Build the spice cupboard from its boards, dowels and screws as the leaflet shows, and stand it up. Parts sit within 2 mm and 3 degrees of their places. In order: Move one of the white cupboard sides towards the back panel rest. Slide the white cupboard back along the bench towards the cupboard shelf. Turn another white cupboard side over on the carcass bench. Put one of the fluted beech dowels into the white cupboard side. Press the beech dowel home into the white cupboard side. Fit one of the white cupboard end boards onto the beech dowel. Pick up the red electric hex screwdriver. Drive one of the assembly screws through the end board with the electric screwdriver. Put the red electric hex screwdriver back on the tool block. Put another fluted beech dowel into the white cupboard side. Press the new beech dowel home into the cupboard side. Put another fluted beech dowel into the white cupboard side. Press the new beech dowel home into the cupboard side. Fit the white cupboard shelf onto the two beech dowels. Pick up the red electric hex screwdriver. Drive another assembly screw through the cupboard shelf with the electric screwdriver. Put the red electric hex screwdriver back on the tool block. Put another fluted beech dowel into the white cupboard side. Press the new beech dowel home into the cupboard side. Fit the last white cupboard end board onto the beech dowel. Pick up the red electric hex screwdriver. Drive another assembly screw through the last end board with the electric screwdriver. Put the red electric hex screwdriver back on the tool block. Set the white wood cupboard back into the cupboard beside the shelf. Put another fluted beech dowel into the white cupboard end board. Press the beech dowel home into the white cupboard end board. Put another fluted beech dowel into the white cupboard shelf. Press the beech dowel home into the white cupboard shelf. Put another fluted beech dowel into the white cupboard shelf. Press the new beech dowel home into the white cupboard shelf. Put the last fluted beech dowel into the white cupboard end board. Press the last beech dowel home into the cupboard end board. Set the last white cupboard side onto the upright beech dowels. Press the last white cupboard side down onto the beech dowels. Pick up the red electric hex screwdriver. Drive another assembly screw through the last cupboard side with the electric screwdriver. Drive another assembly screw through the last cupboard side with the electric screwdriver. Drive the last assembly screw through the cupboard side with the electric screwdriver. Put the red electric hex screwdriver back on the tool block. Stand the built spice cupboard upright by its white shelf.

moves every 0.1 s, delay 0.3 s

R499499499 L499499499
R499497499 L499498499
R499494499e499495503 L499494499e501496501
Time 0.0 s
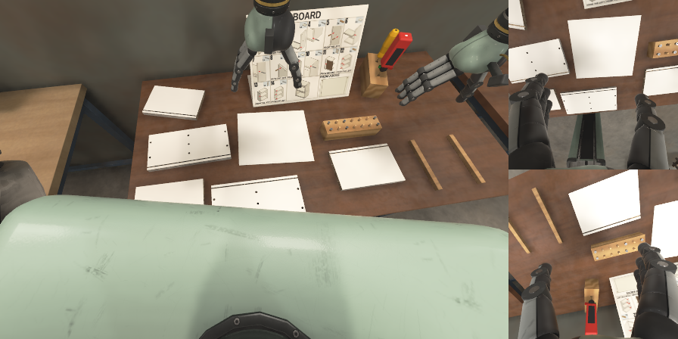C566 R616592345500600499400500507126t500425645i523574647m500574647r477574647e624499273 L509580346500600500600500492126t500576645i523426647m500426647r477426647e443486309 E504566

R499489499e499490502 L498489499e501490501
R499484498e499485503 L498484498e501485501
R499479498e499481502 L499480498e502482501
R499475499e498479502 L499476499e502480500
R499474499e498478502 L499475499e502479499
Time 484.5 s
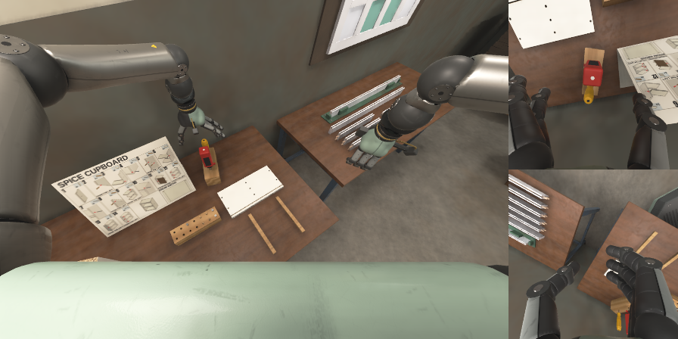C558 R588624347507597524457525413039t500471645i523528646m500528646r477528646e633528282 L446640381501600499404501471126t500573646i523403633m500426647r477402633e412540321 E500557

Rt500463503i500554495m500536502r500561491
Rt500464499i500555486m500538498r500557486
Rt500471496i500543481m500527496r500539485
Rt500483496r500518490
Ri500513490r500511492
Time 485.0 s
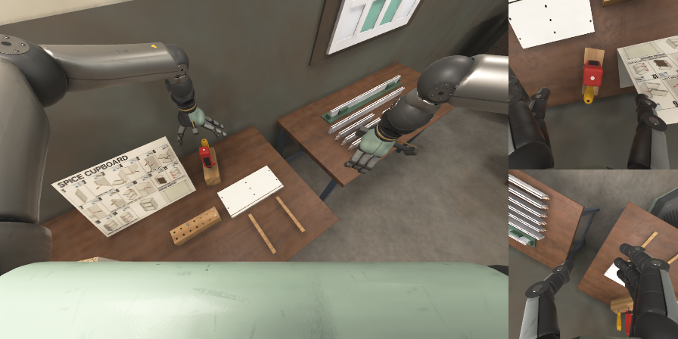C558 R588624347507597524457525413075t500454649i523558650m500547650r477557650e633528282 L446640381501600499404501471126t500576645i523398629m500426647r477398629e412540321 E500557

Rr500508494
Rt500500499m500498500 Lt500497501m500502500
R499498499t500504499i500501499m500495500 L499498498t500494501m500505500
R499496499t500507499m500491500 L499497498t500491501m500508500
Rt500509500m500490500 L500497499t500489500m500510500
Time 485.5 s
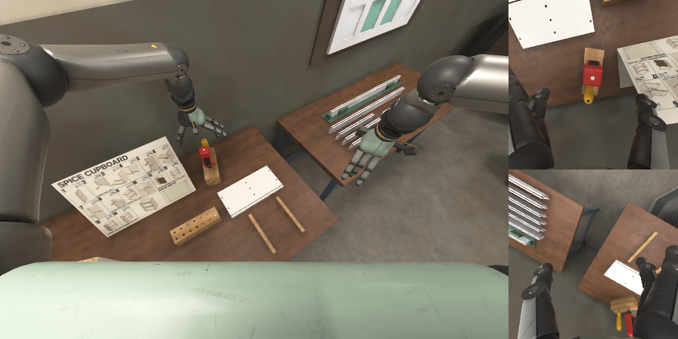C558 R588624347507597524457525413126t500426646i523602630m500573647r477600632e633528282 L446640381501600499404501471126t500576645i523398629m500426647r477398629e412540321 E500557

Rt500511500m500490500 Lt500490499m500511499
Rt500509500m500490500 Lt500492499m500510499
Rt500507500m500489500 Lt500494499m500510499
Rt500506500m500489500 Lt500494500m500510500
Rt500506500m500489500 Lt500494500m500511500 B499501501
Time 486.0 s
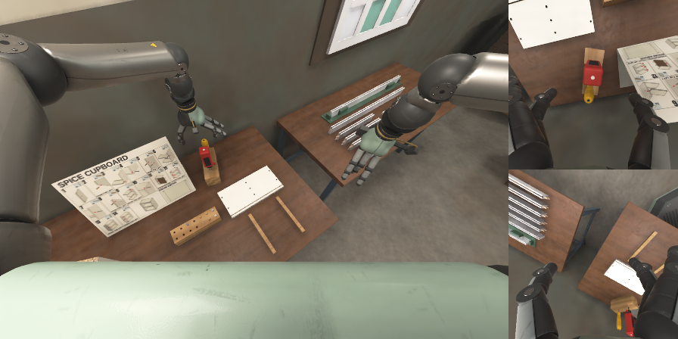C558 R588623347507597524457525413109t500435645i523603629m500561647r477602629e633528282 L447639381501600499404501471108t500564646i523398629m500438647r477398629e412540321 E500557

Rt500507499m500489495 Lt500493500m500512497 B497505503
Rt500508499m500489491 Lt500492500m500512492 B493511506
Rt500508499m500489487 Lt500491500m500512488 B489517510
Rt500509498m500490488 Lt500491498m500510487 B485522515
R496497497t500509495m500491492 Lt500491495m500509491 B481528519
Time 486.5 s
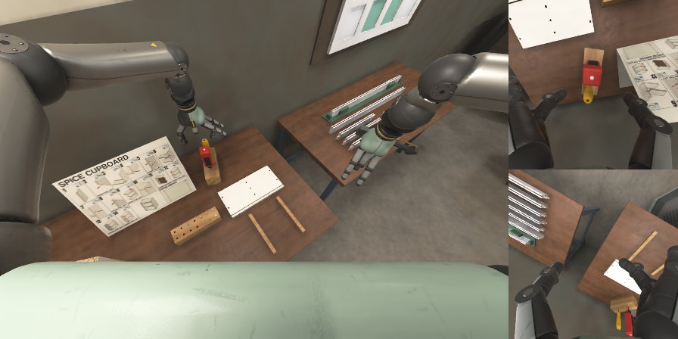C558 R588623347507597524457525413083t500445645i523603629m500545646r477602629e633528282 L446639381501600499404501471084t500556645i523398629m500454646r477398629e411540321 E500557

Rt500509492m500496496 Lt500491492m500503495 B477534521
Rt500509489m500497499 Lt500491490m500503499 B474538524
Rt500510488 Lt500490487 B471542527
Rt500509492m500499500 Lt500490490 B468546530
Rt500507500i500498502m500490496r500498502 Lt500491498i500501501m500509497r500502501 B466550532
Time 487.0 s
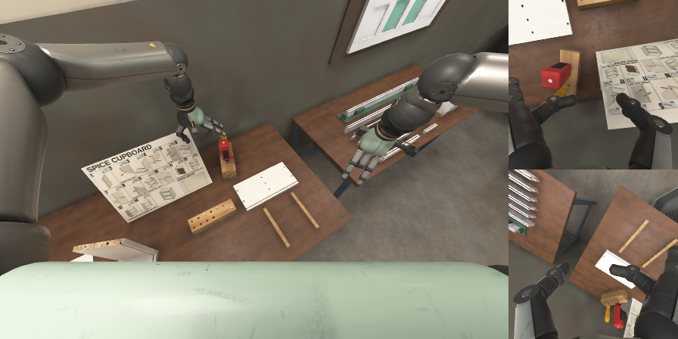C558 R587623346507597524457525413054t500458641i523603629m500530631r477602629e633528281 L446639381501600499404501471055t500543641i523398629m500470631r477398629e410540320 E500557

Rt500495504i500500501m500499500r500500499 L497499497t500505504i500499500m500501500r500500499 B464552534
Rt500497499 Lt500503500m500499500r500499499 B462555536
Rt500501497 Lt500500498r500498499 B460557537
Rr500502498 B459558538
Rt500506498m500490496r500502498 Lt500495498i500501500m500508497r500502502 B458559539
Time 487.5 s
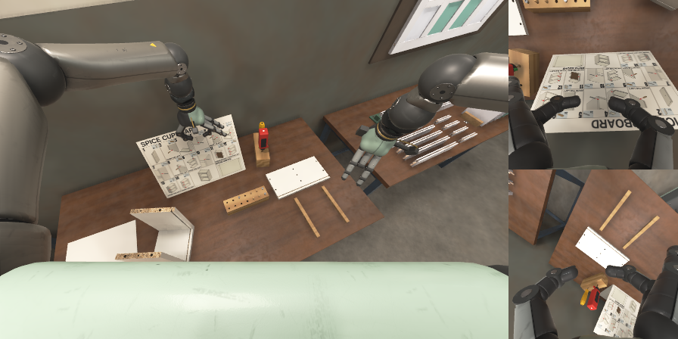C558 R588623346507597524457525413037t500469632i523602630m500524629r477602630e633528281 L446639381501600499404501471037t500531631i523398629m500476629r477399630e411540320 E500557

Rt500513496i500498502m500478489r500499500 Lt500487496i500503502m500522490r500504504 B459558538
Rt500501500i500502498m500502501r500504496 Lt500499500i500498498m500498501r500501500 B459559538
Rr500507494 Lm500492503r500499499 B460557537
Li500496496 B461555536
Li500496496 B463553535
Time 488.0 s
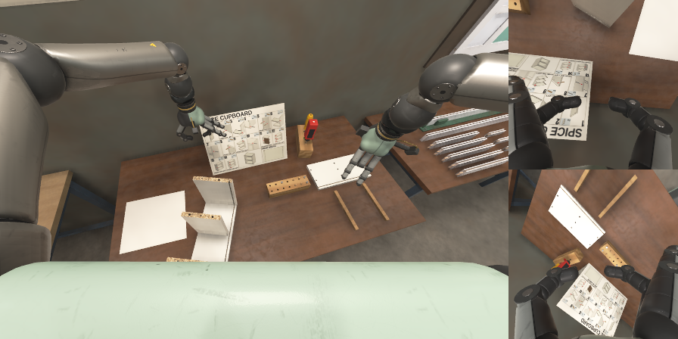C558 R588623346507597524457525413029t500472629i523601631m500518627r477598634e634528282 L446639381501600499404501471031t500529628i523401632m500480627r477398630e411540321 E500557

Rm500503500r500501498 Li500496496 B465551533
Li500496496 B467547531
B470544529
B473540526
Rr500500501 B476535522
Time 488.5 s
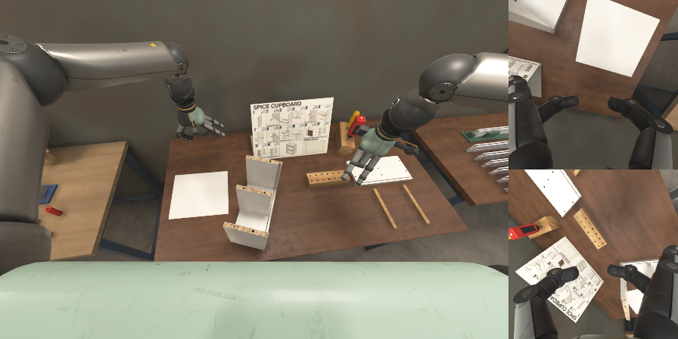C558 R588623347507597524457525413039t500471629i523601631m500527631r477603629e634528282 L447639381502600499404501471039t500530629i523401632m500473630r477397629e412540321 E500557

Rr500499501 B480529519
Rr500500501 Li500496496 B484525516
B488519512
Rr500501499 B491513508
Li500496496 B495507505
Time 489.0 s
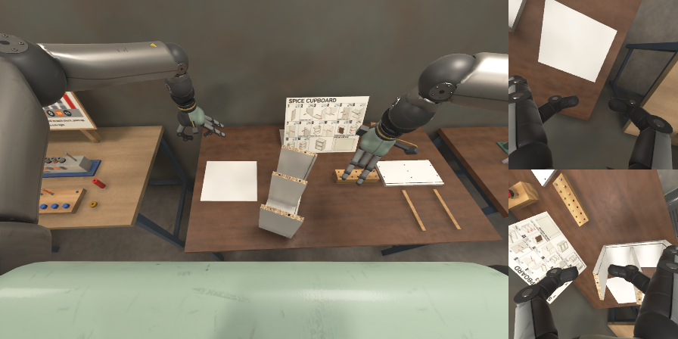C557 R588623347508597524457525413040t500470629i523601631m500528631r477603629e635528283 L447639382502600499404501471040t500530629i523401633m500472630r477397629e413540322 E500557

hold
hold
Li500496496
hold
hold
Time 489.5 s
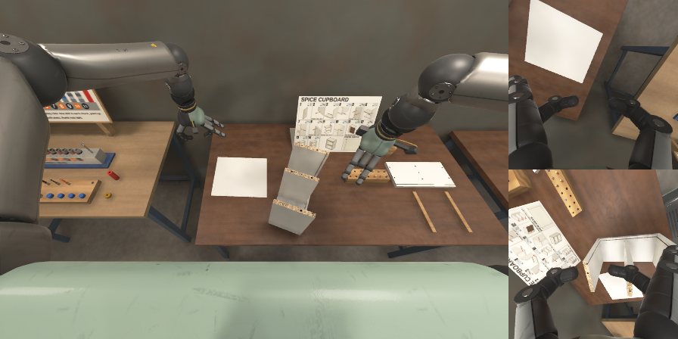C557 R588623347508597524457525413040t500470629i523601631m500528631r477602629e634528283 L447639382502600499404501471040t500530629i523402633m500472630r477397629e413540322 E500557

hold
Li500496496
hold
hold
hold
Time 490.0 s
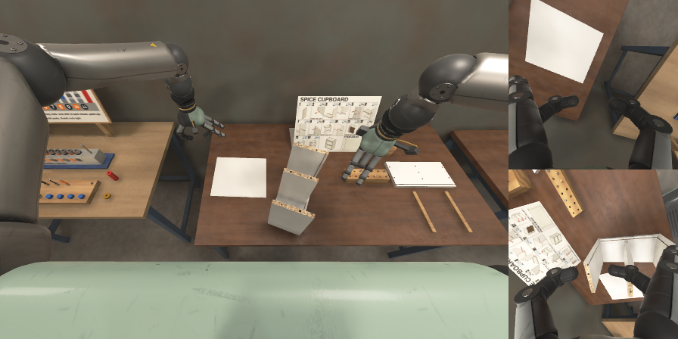C558 R588623347507597524457525413040t500470629i523601631m500528631r477602629e634528282 L446639381501600499404501471040t500530629i523402633m500472630r477397629e412540321 E500557

R499500499 L499500498i500496496
R499504498e499505502 L499504498e503507501
R499510498e499512502 L499511499e503513501
R499517499e499518502 L499517499e504520501
R499522500e498521503 L499522499e503524501
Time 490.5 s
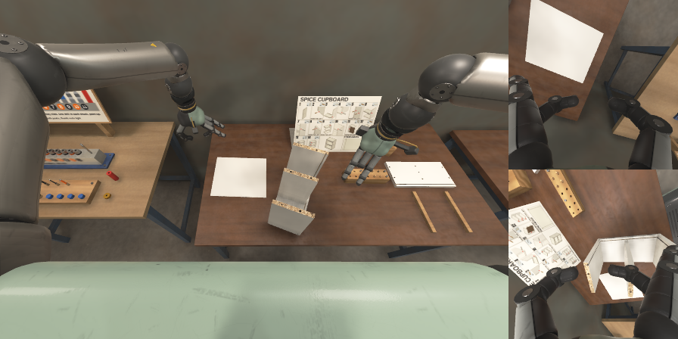C558 R588623347507597524457525413040t500470629i523601631m500528631r477602629e633528282 L446639381501600499404501471040t500530629i523402634m500472630r477397629e411540321 E500557

R500526499e499524503 L500526499i500496496e503527502
R500524499e499523503 L499525499e504525502
R499521498e499521503 L499522498e503523501
R499518498e498519502 L499517498e503520501
R499519498e498520502 L499519498i500496497e503522501
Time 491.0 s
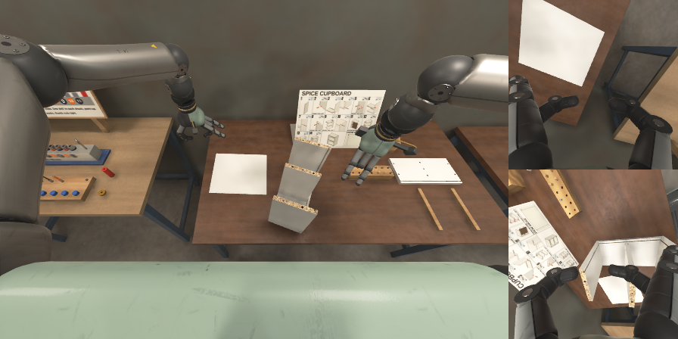C558 R588624347507597524457525413040t500470629i523601631m500528631r477602629e633528282 L446640381501600499404501471040t500530629i523403634m500472630r477397629e412541321 E500557

R499520499e498522503 L500520499e503523501
R499521499e499522503 L499522499e503524501
R499519499e499520502 L499519499i500496496e503521501
R499520499e499520502 L499520498e503522501
R499519498e498520502 L500519499i500496497e503522501
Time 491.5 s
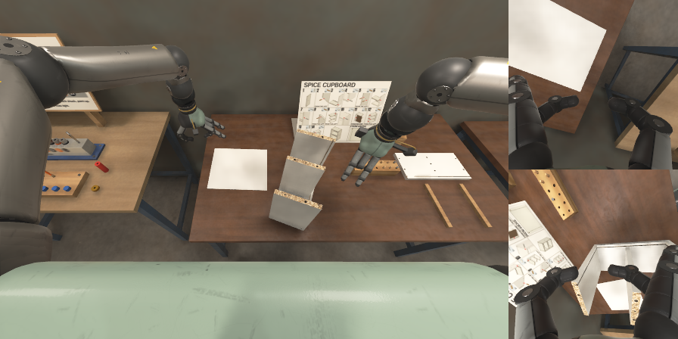C558 R588624347507597524457525413040t500470629i523601631m500528631r477602629e633529283 L446641381501600499404501471040t500530629i523402633m500472630r477397629e412541321 E500557

R499520498e499521502 L499520498e503523501
R499519499e499521502 L499519499e503522501
R500516499e499520502 L499516499e503520501
R500510499e499514501 L500510499e502515501
Re498507502
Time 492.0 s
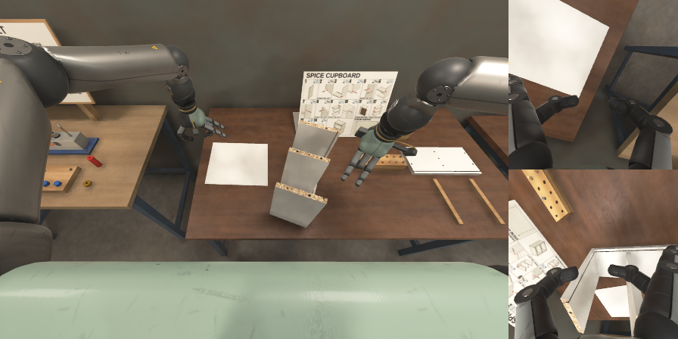C558 R588625347507597524457525413040t500470629i523601631m500528631r477602629e633528283 L446641381501600499404501471040t500530629i523399630m500472630r477397629e412541321 E500557

hold
L499500498
hold
hold
R499488499 L502505498500506499500
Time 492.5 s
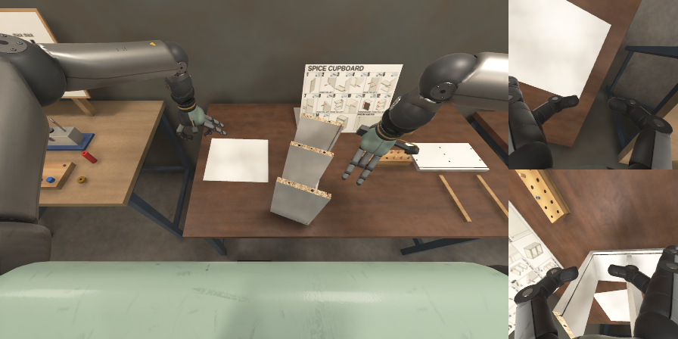C558 R588623347507597524457525413040t500470629i523601631m500528631r477602629e634528282 L446639381501600499404501471040t500530629i523397629m500472630r477397629e411540321 E500557

R499474499 L505511496501512498500
R496459500500501501500 L508516494501516496500
R490450501499504501500e491477501 L508517494501517496500
R475452508498510503500e479469515 L507514495501515497500
R458461516497517506500e466464528 L505511496501511498500
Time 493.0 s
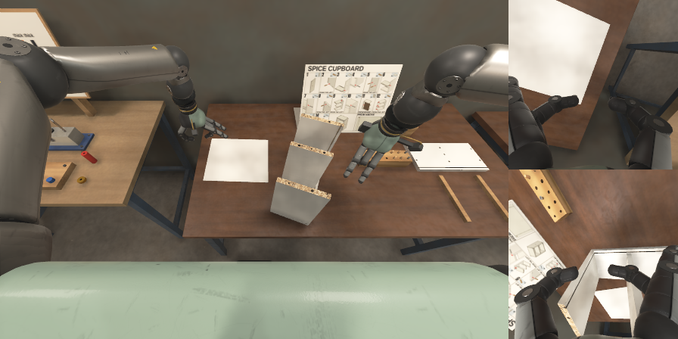C558 R588618347507597524457525413040t500470629i523601631m500528631r477602629e634527281 L448642381503600499402502480040t500530629i523397629m500472630r477397629e411541321 E500557

R447478521496522508500e457467536 L502506498501506498500
R441490524496524508500e453479541
R440497523495525508500e452491542
R440499522495526508500e451498540
R442499522495525508500e450502537 L500498499
